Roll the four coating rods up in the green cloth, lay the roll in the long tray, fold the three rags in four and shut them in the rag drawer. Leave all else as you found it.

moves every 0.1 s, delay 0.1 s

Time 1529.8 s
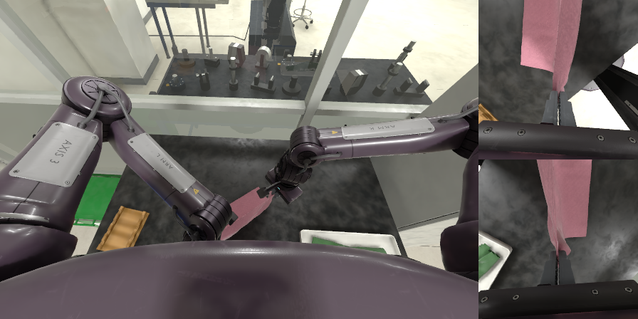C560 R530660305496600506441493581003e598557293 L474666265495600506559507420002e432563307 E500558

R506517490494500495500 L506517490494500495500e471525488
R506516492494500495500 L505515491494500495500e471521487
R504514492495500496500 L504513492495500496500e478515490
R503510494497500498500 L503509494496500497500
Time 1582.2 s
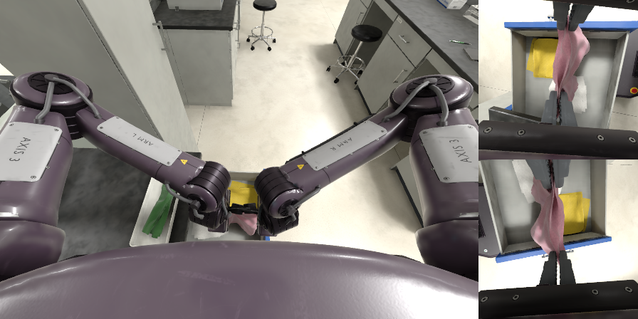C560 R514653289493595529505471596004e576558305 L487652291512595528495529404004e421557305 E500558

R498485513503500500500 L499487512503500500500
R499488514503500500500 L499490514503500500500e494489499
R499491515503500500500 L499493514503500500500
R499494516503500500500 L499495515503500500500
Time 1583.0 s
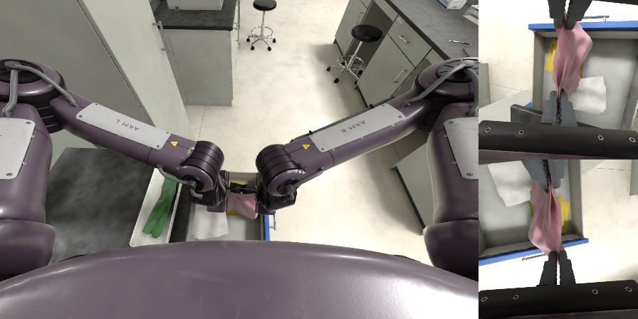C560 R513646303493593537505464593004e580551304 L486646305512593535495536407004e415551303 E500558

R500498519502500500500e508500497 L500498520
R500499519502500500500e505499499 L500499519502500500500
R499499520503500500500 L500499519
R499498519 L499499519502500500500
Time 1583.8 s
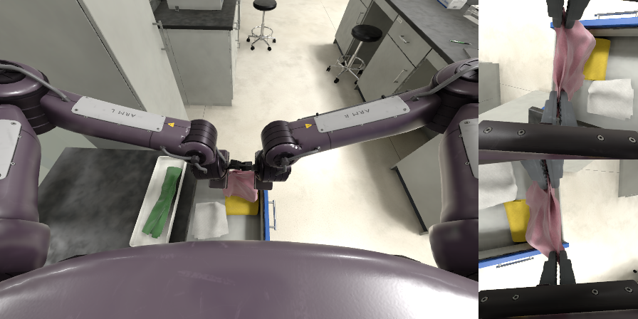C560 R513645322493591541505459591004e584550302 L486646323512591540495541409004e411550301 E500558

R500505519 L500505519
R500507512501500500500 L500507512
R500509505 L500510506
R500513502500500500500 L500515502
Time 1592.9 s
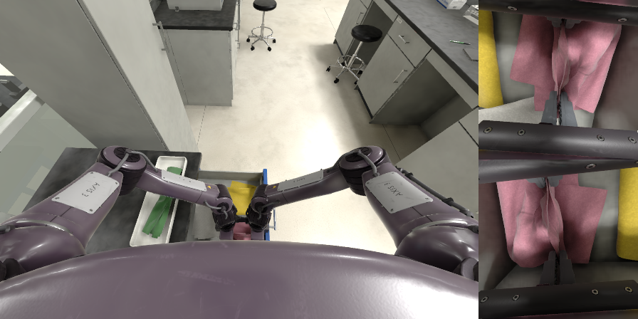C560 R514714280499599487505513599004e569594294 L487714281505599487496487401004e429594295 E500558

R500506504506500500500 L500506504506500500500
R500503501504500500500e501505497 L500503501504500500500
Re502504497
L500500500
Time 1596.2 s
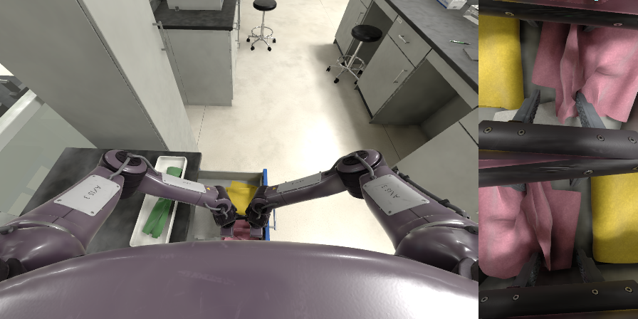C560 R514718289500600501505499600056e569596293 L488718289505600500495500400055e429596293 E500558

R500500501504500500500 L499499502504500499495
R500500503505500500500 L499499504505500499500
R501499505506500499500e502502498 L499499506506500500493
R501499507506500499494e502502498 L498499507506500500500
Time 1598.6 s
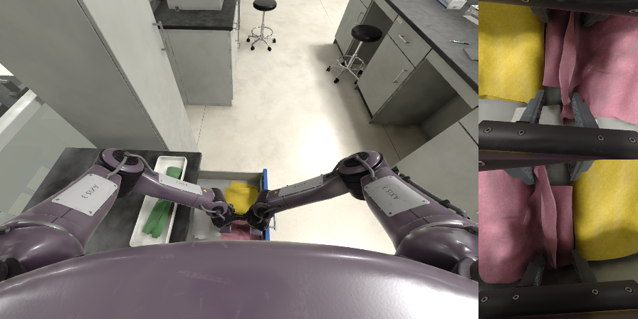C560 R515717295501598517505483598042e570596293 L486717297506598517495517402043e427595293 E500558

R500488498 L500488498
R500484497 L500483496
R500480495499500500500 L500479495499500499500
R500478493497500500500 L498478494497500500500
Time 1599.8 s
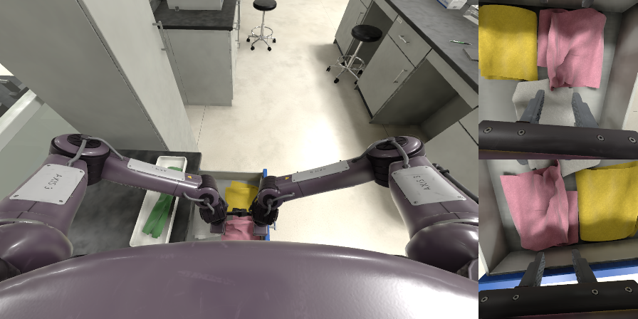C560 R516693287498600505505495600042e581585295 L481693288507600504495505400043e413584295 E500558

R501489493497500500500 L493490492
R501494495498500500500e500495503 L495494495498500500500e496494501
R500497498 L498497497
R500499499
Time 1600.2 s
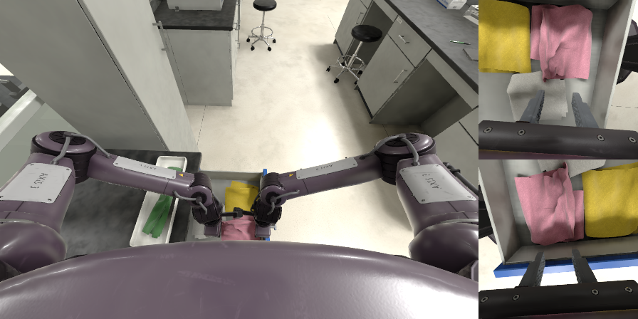C560 R516688285497600500505500600042e583583296 L478688285507600500495500400043e409581295 E500558

hold
hold
R500502499500500500503 L501502499
R499504498500500500508 L503505498501500500508
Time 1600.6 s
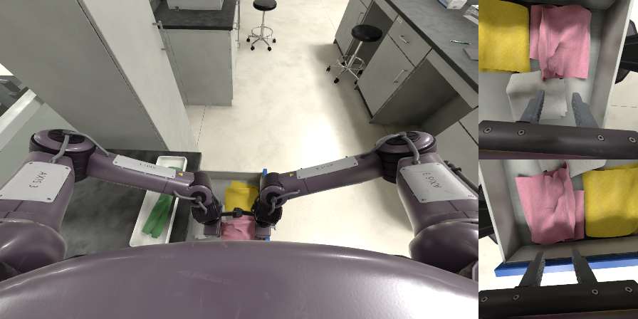C560 R516688284497600500505500600042e583582296 L478688285507600499495500400043e409580295 E500558

R498509497500500499500 L505509498
R498513497500500499517 L506513497500500500516
R498517497500500499500 L508517496
R498519496500500499508 L509519497500500501524
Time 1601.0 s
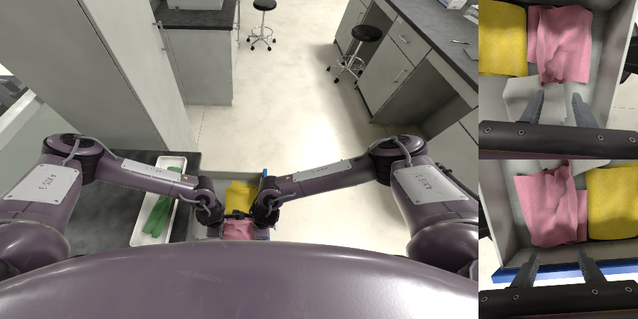C560 R516693284498600500505500600059e581585296 L480693284507600500495500400051e411583295 E500558

R498520496500500499500 L507520497
R498520496500499499507 L507520497500500501506
R498520498500500499500 L506520497e514510499
R498520498500500499503 L505520498501500500503e514509499
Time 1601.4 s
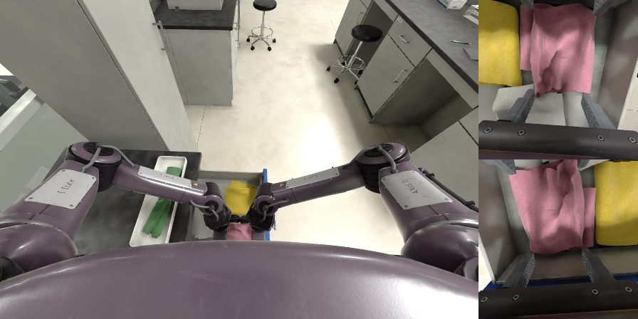C560 R515703282500600500504500600074e577590294 L483703283505600499495500400073e417590294 E500558

R499521498 L504521499
R499521499 L504521498500500501503
R499519499e491508497 L503519499
R499516499501500500503e492506498 L502516499
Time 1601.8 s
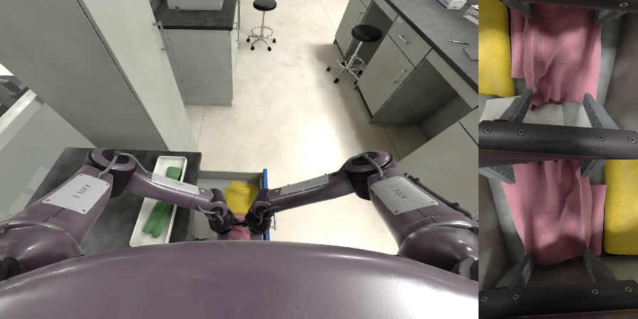C560 R514712282501600500505500600077e573595292 L485712283504600500495500400079e423594293 E500558

R500511499e495504498 L501511499
R500506499 L500506498
L500502499
R500501499 L500500499500500501500
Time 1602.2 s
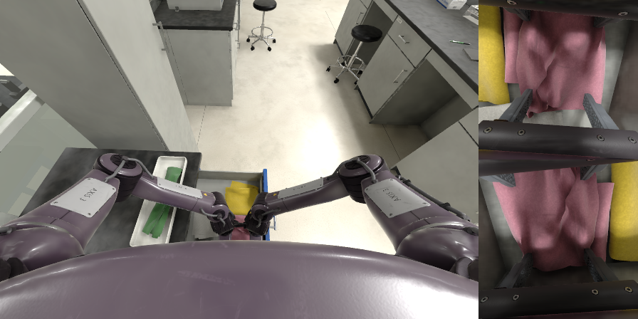C560 R514717282501600500504500600080e570598291 L486717282504600500495500400079e426598292 E500558

hold
hold
hold
L500500500
R500501499 L500501500
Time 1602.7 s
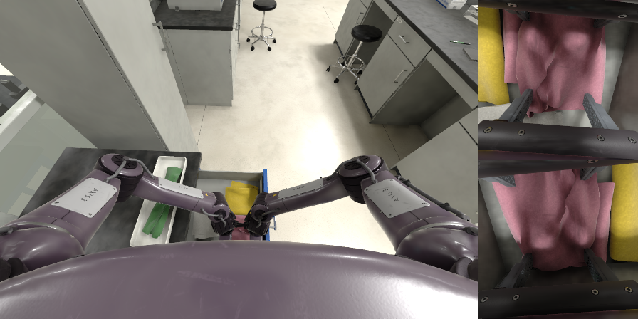C560 R514717282501600500504500600080e570598291 L486717283503600500495500400079e426598292 E500558

L500501499
R500502499
L500500499
R500502499 L500501499
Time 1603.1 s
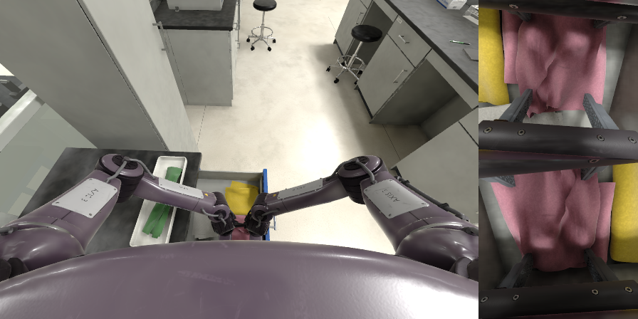C560 R514718282501600500504500600080e570598291 L486717283503600500495500400079e427598291 E500558

hold
L500501499
R500501500
hold
R500501500 L500501499
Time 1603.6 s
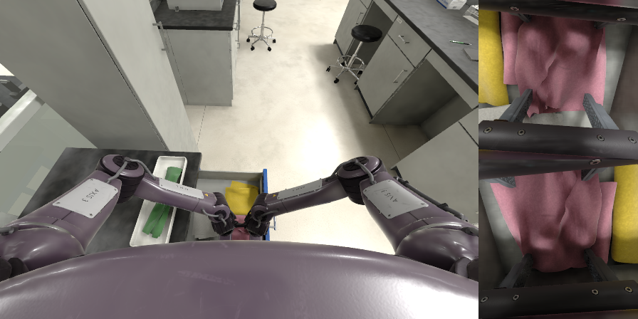C560 R514719282501600500504500600080e570599291 L486718283503600500495500400079e427598291 E500558

R500501500
R500501499 L499501499
R500501499
R501501500500500500508 L500501500500500500509
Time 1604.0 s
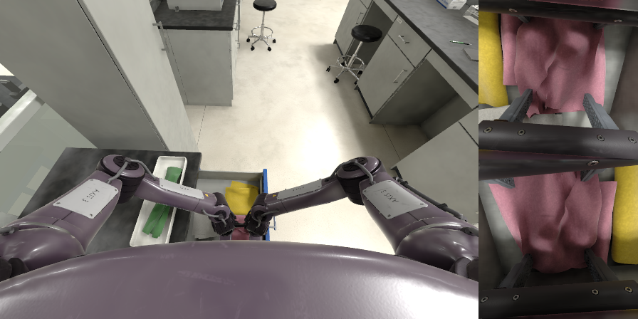C560 R514719282501600500504500600080e569599291 L486718283503600500495500400079e427598291 E500558

R500501502 L500501502
R500500504500500500516 L500500504500500500517
R500500505 L500500505
R500500505501500500522 L500501504500500500513
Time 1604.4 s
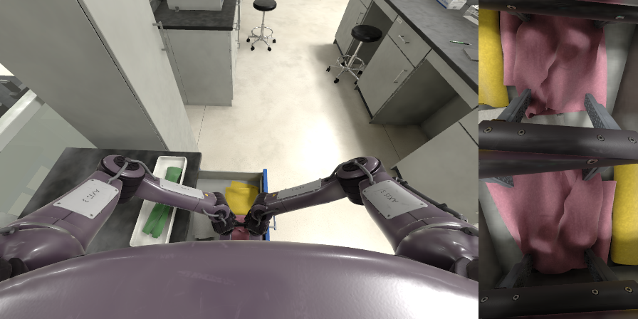C560 R514719283500600500504500600082e569599291 L486719284503600500495500400090e427598291 E500558

R500500504 L500501504
R500499502
R500498501 L500501501
L500502500
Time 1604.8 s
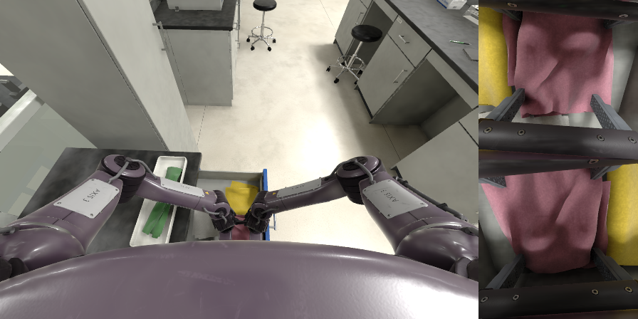C560 R514719285500600500504500600104e569598291 L486719285503600500495500400103e428598291 E500558

L500502499
hold
hold
R500497499 L500497499
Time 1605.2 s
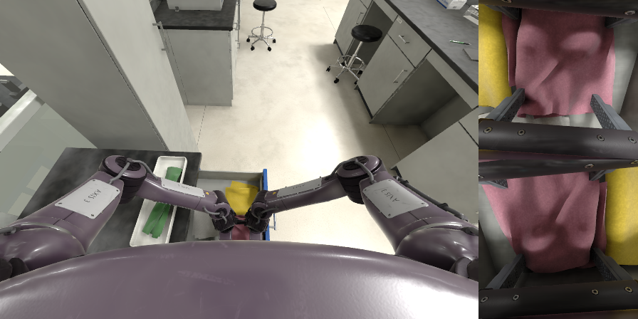C560 R514719285500600500504500600104e569598291 L486720285503600500495500400103e428599291 E500558

R500494499 L500494499
R500488500 L500489500
R500483499 L500485500
R500479500 L500481499
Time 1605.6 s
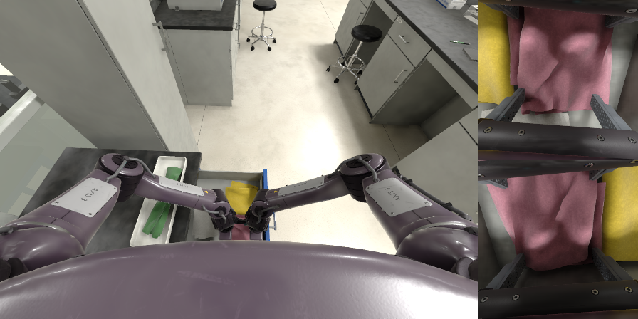C560 R514715285500600500504500600104e571597292 L486717285503600500495500400103e427598292 E500558

R500478499500500501500 L499478499500500499500
R500478499 L498478499
R501478499500500501500 L497478499500500499500
R502478498500500501500e509487505 L495478498e488486505
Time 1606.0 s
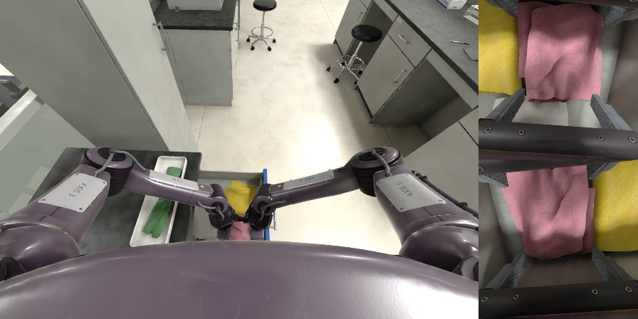C560 R514706285499600500504500600104e575593293 L485707285505600500495500400103e422593293 E500558

R503479498 L493478498500500499500e487485505
R504480498499500501500 L491478497500500498500
R505480498499501502500 L489478497
R505480498 L488479497500500499500
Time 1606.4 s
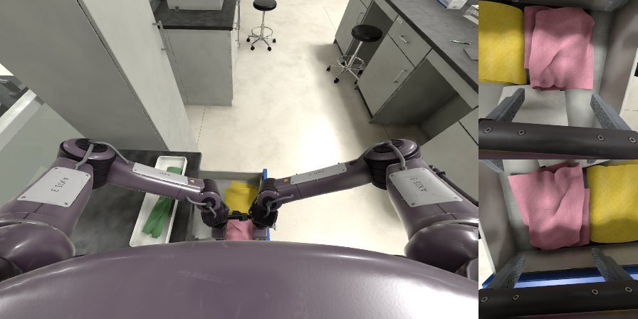C560 R516696284497600500505500600104e580587295 L482697285507600500495500400103e415587295 E500558

R506481497500500501500 L487480497
R506483497 L487481497500500499500
R505486497500500501500 L488484497
R504490498 L491489498
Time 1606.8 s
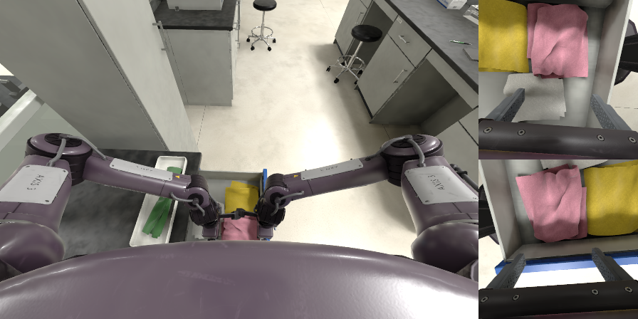C560 R518688283495600500505501600104e586583294 L476688284508600500495500400103e407581293 E500558

R502494499 L494493499
R501498499
hold
hold
hold
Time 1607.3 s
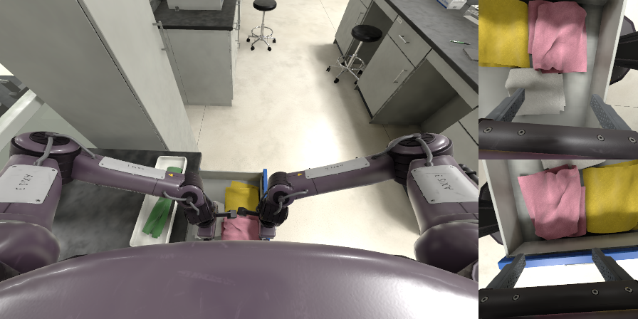C560 R519686283495600500505501600104e588581294 L474686283508600500495500400103e403579292 E500558

hold
R502498501500500502497 L498496499500500499500
R504497503501500503489 L496492500501500499500
R508495506501500505500 L493486502e491488499
R510495509500500507479 L488481503502500500500e486483497
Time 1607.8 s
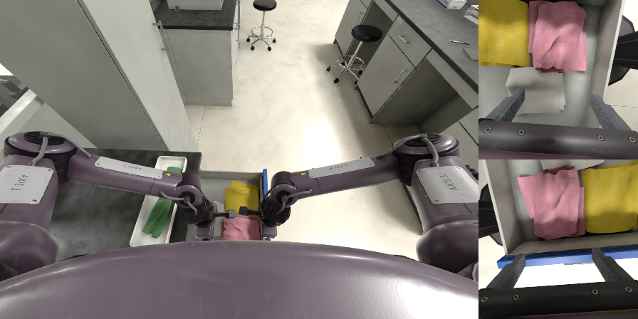C560 R520685284493600500505500600104e591580293 L473684283509600500495501400103e402578292 E500558

R513495511500500508500 L485476504503500499500
R515496512501500509491e530485482 L483474505504500499500
R515497512501500510500 L481474506504500499500
R515497511501500511489 L481475507503500500500
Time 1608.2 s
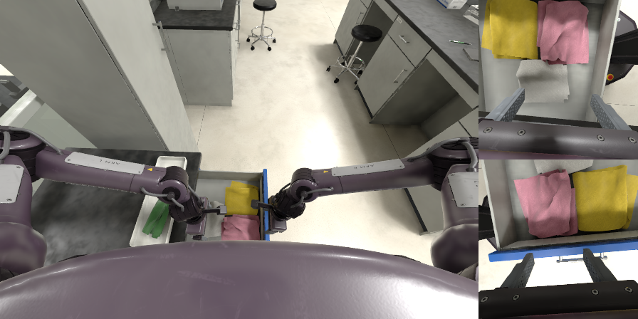C560 R525684289481598501505500600074e603575286 L467674286511599505495505400103e393570288 E500558

R515499510501500512500 L480475508503500500500
R516501510501500512490 L479475509503500500500
R517503509501500512500 L479476510503500500500
R517505509501500513489 L477476511503500500500
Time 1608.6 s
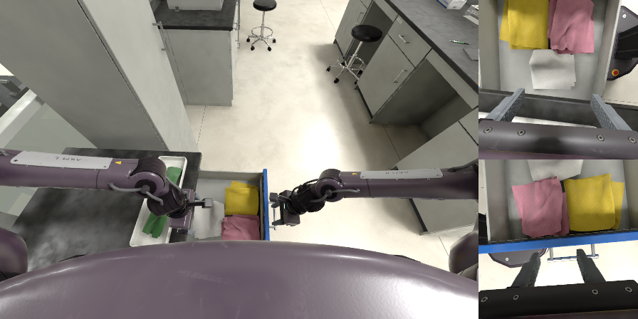C560 R533684295462592502505500600053e615571273 L456662290511599510495511401103e380560276 E500558

R516508509501500514500 L477477512504500500500
R514510507500500514488 L477479512504500500500
R509511506501500514500 L479481511503499500500
R503513506501500514485 L481484509503500500500
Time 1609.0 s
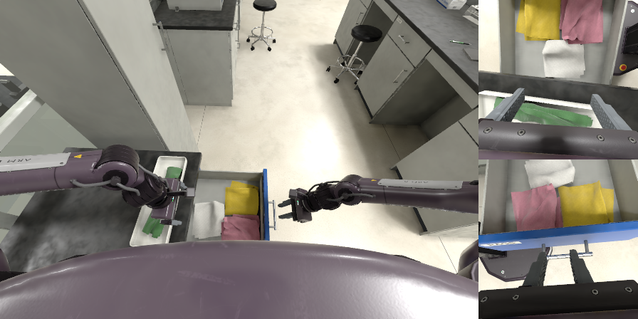C560 R540688299443582502505501600030e618573268 L446652296511598516496516401103e372555262 E500558

R497517505501500515500 L483487509503500500500
R493519504501500515491 L485489507
R492521502501501513500 L487491506501500500500
R491520502501501512495 L490494505502500500500
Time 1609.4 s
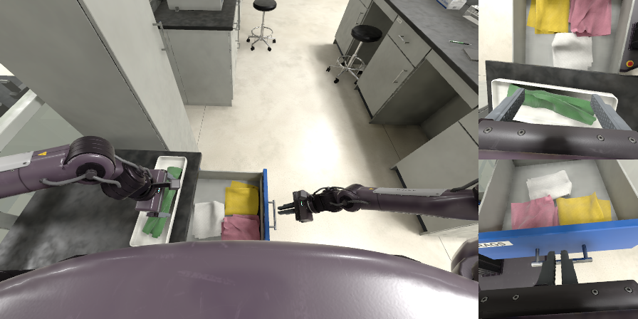C560 R538696302426567503504500600004e613583269 L439646300512598518496519402103e369554253 E500558

R492515500500500508500 L493496502
R495508499500500505500 L496497501
R498503499 L498499500
hold
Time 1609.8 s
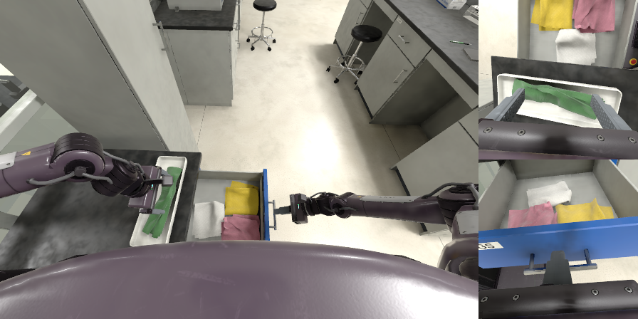C560 R536702302419558503505501600000e609589269 L437645301512597520496521402103e368554250 E500558

hold
R500500499
hold
R498499499
R497499500
R494500500e496500505
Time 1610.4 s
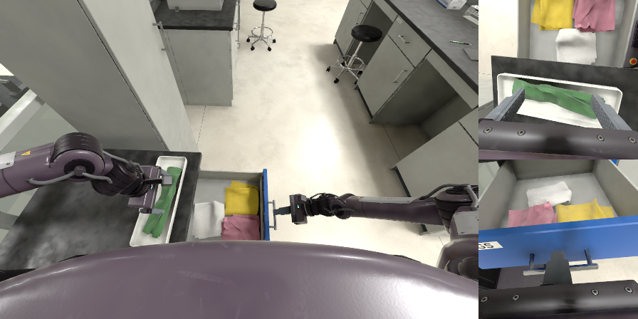C560 R535702302419559504505501600000e609589269 L436645301511597520496521402103e368554250 E500558

R491500500
R488499500
R486499500
R483499500
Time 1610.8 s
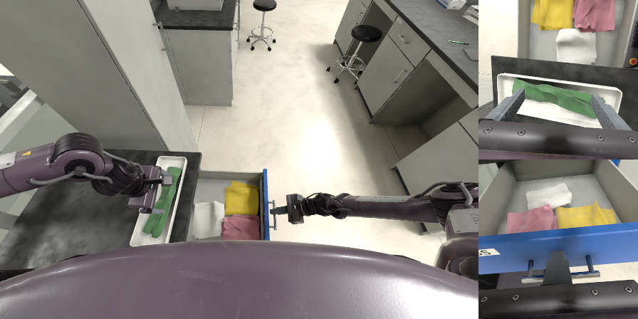C560 R531702302419559504505501600000e608590271 L436645301511597520496521402103e368554250 E500558

R481499500
R479499500
R479499500
R478499500
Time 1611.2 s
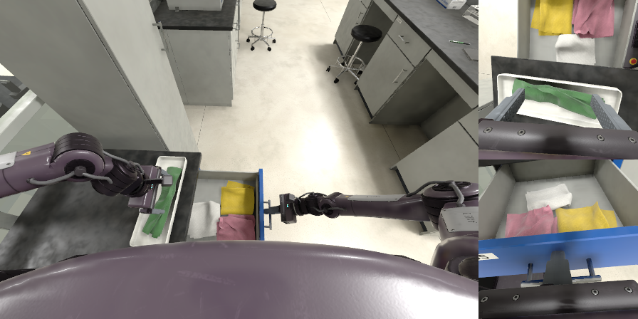C560 R524702303419559504505501600000e605592272 L436645301511597520496521402103e368554251 E500558

R479499500
R480499500
R480499500
R480499500
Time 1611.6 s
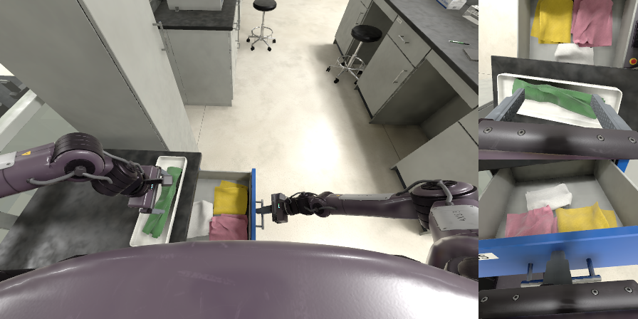C560 R515702303419559504505500600000e602594274 L436645301511597520496521402103e368554251 E500558

R480499500e490504508
R480499500
R480499500
R480499500
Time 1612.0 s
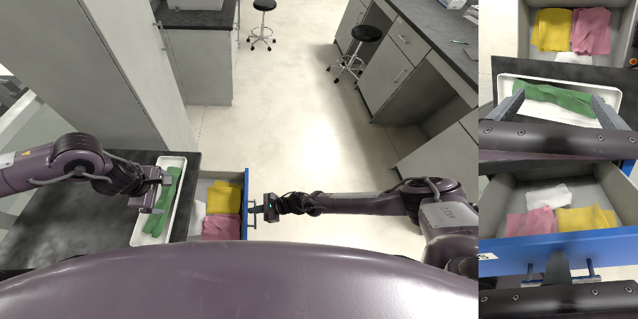C560 R506702303419559504505501600000e597596277 L436645301511597520496521402103e368554250 E500558

R480499500
R480499500
R480499500
R480499500
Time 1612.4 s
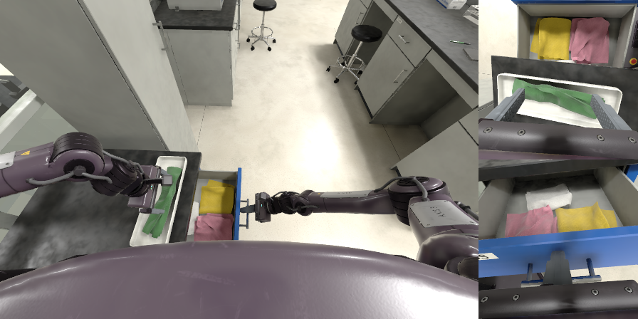C560 R499702304419559504505500600000e594598278 L436645301511597520496521402103e368554250 E500558

R480499500
R480499500
R481499500
R481499500
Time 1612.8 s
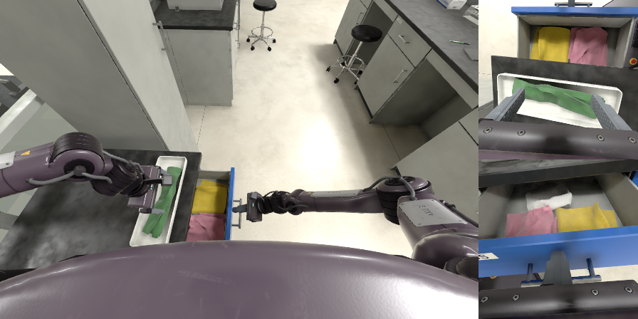C560 R490702304419559504505501600000e589601280 L436645301511597520496521402103e368554250 E500558

R481499500
R481499500e485503506
R481499500
R480499501
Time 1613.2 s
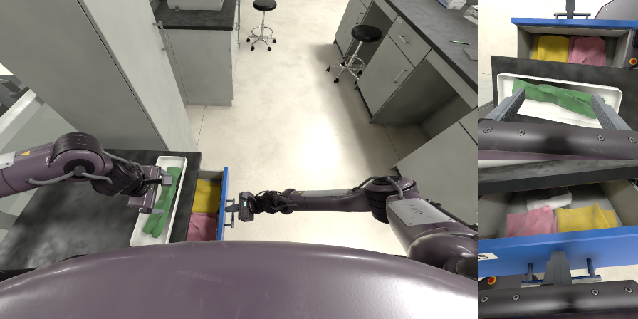C560 R482702304419559504505500600000e584603281 L436645301511597520496521402103e368554250 E500558

R480499501
R481499501
R482499500
R482499500
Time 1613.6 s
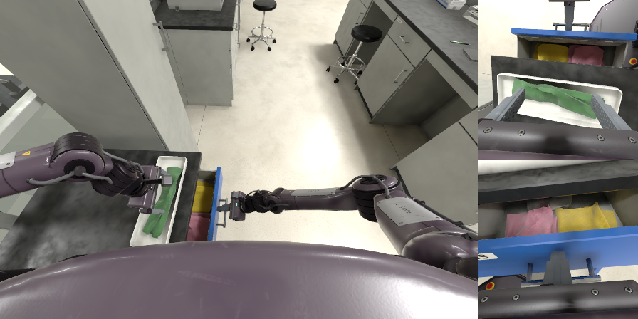C560 R472702305419559504505501600000e577605283 L436645301511597520496521402103e369554250 E500558

R481499500
R481499500
R481499500
R483499500
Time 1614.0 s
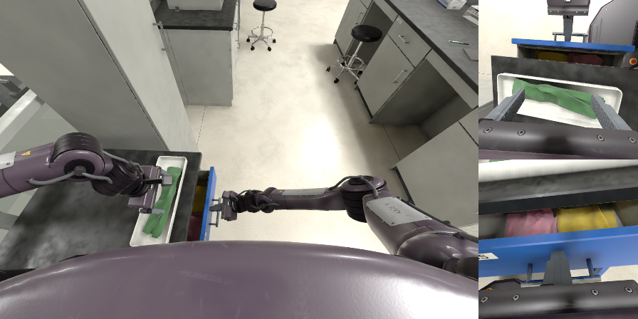C560 R465702305419559504505501600000e572607283 L436645301511597520496521402103e368554250 E500558

R485499500
R487499500 L501499499
R490499500
R494499500
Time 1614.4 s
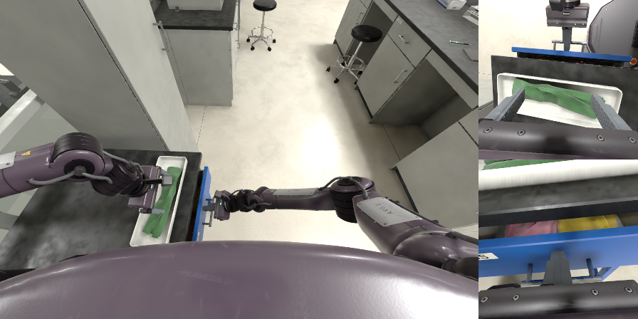C560 R458702305419559504505501600000e566608283 L437645301512597520496521402103e369554250 E500558

R496499500
hold
hold
hold
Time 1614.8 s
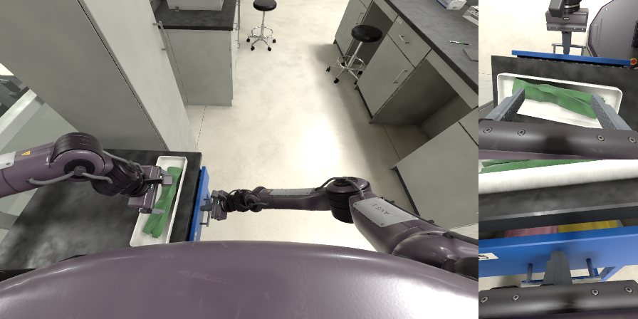C560 R456702306419559504505501600000e565609283 L437645301512597520496521402103e369554250 E500558

R500499500
R498499500
R496499500
R495499500
R495499500
R496499500
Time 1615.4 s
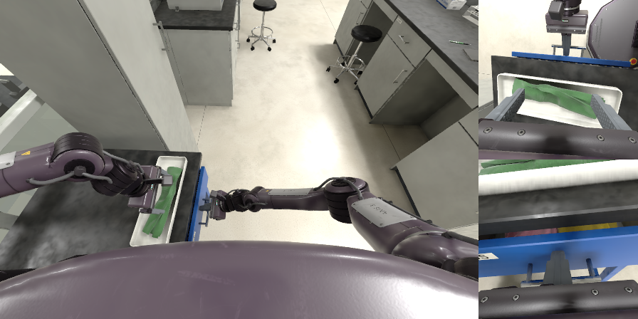C560 R455702306419559504505501600000e563609283 L437645301512597520496521402103e369554251 E500558

R496499500
R496499500
R496499500
R496499500
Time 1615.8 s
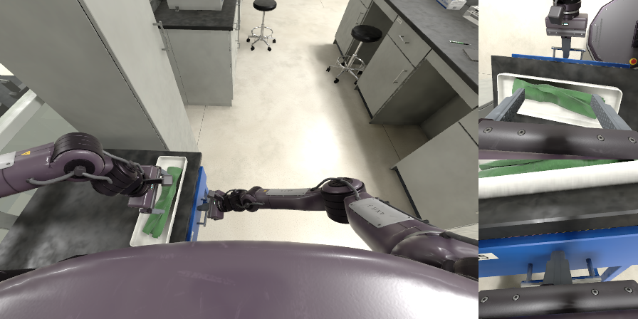C560 R452702306419559504505501600000e561609283 L437645301512597520496521402103e369554250 E500558

R496499500
R496499499e494498503
R497500499
R498499500
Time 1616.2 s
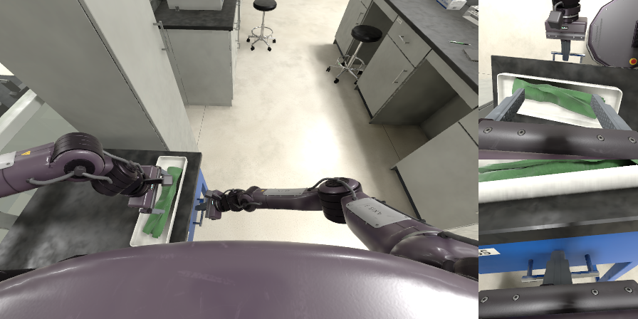C560 R450701306419559503505501600000e560609283 L437645301512597520496521402103e369554250 E500558

R497499499
R496499499
R496499499
R497499500
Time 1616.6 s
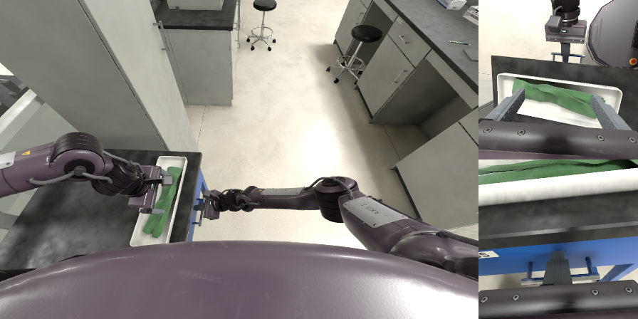C560 R448701306419559504505501600000e557609283 L437645301512597520496521402103e369554251 E500558

R497499500
R496499500
R494499500
R492499500
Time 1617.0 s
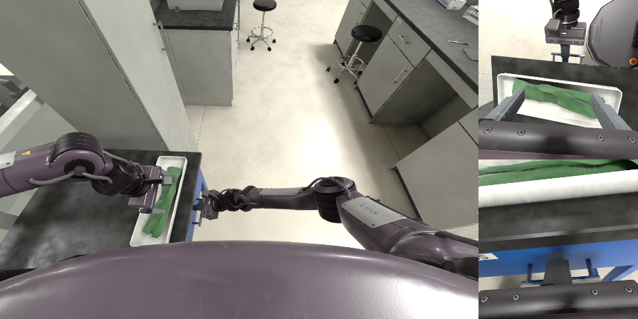C560 R447701306419559504505501600000e556609284 L437645301511597520496521402103e368554251 E500558

R491499500
R500500500500500500500
R500499499
hold
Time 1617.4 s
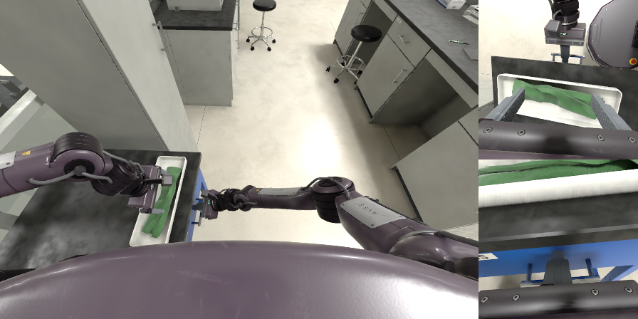C560 R447702306419559503505501600000e556609284 L436645301512597520496521402103e368554251 E500558

hold
hold
hold
hold
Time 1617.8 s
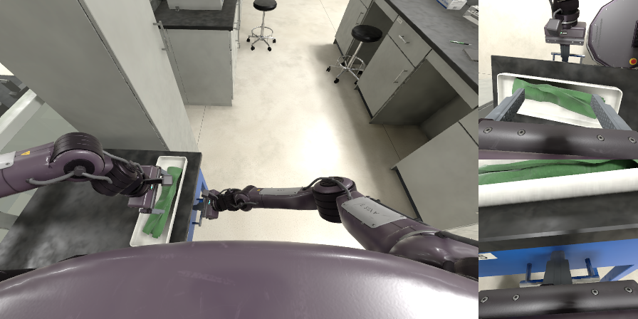C560 R448702306420559504505501600000e557609283 L437645301512597520496521402103e369554250 E500558

R502497498501500501500
R506494498
R514492498
R521489499500500501510
